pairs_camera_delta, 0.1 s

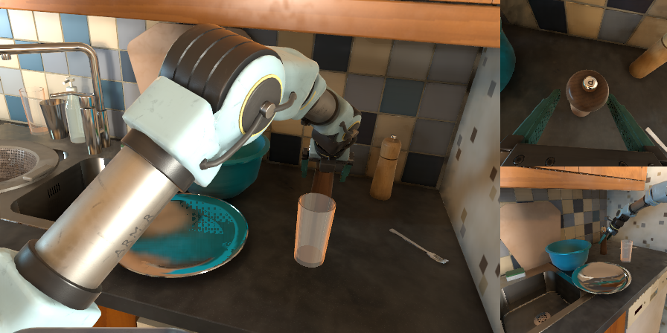R 178 20 893, 8 45 89, 98 11 -15, 80. Camera 504, 5 -90 -44

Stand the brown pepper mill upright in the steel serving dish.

position x=+2 y=+3 z=+15 rotation rx=+0.2 ry=+0.1 rz=-0.1
